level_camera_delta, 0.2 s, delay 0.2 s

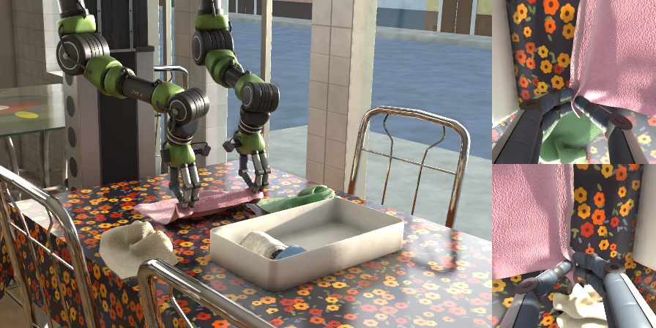R -135 541 1640, 15 97 -20, 60 -25 -76, 0, tips 0 -10 145, 12 6 147, -12 5 147. L 33 541 1770, 16 97 -20, -60 25 76, 0, tips 0 9 144, 12 -9 146, -12 -7 146. Base. Camera 1391, 0 26 97, 100 -2 0

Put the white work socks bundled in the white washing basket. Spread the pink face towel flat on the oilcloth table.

R513506466495504497500t500527484i500479489m500479488 L519506459496505496500t500475486i500520490m500519490 B500500500
